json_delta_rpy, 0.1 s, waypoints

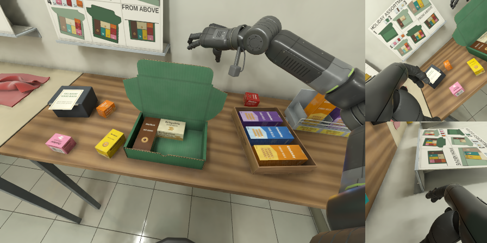R 657 -332 221, 68 -20 -71, 55 78 31, 96, tips 15 -12 123, 23 106 124, 6 106 125, -10 40 66, -21 39 60. L 420 335 324, 16 -13 -98, -75 63 -21, 64, tips 15 -7 124, 24 -87 126, 7 -87 126, -10 -40 66, -21 -39 60. Base. Head -22 39. Camera 153 -32 465, 61 -29 -73, -36 -93 6

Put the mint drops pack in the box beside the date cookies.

{"right": {"position": {"x": -3.4, "y": 21.7, "z": -7.1}, "rotation": {"roll": 9.1, "pitch": 12.7, "yaw": -1.0}, "thumb": {"thumb_x": -0.2, "thumb_y": 0.3, "thumb_z": 0.1}, "index": {"index_x": -0.6, "index_y": 0.1, "index_z": 0.0}, "middle": {"middle_x": -0.7, "middle_y": 0.0, "middle_z": 0.0}, "ring": {"ring_x": -0.3, "ring_y": -0.2, "ring_z": 1.1}, "little": {"little_x": -0.1, "little_y": -0.3, "little_z": 0.2}}, "left": {"position": {"x": -0.9, "y": 0.2, "z": 0.6}, "rotation": {"roll": 0.1, "pitch": -0.1, "yaw": -0.2}, "grip": 0.69, "thumb": {"thumb_x": 0.0, "thumb_y": -0.3, "thumb_z": 0.0}, "index": {"index_x": 0.0, "index_y": -0.6, "index_z": 0.0}, "middle": {"middle_x": 0.0, "middle_y": -0.6, "middle_z": 0.0}, "ring": {"ring_x": -0.1, "ring_y": 0.1, "ring_z": -0.1}, "little": {"little_x": 0.3, "little_y": -0.1, "little_z": 0.1}}, "head": {"pan": 0.4, "tilt": 0.0}}
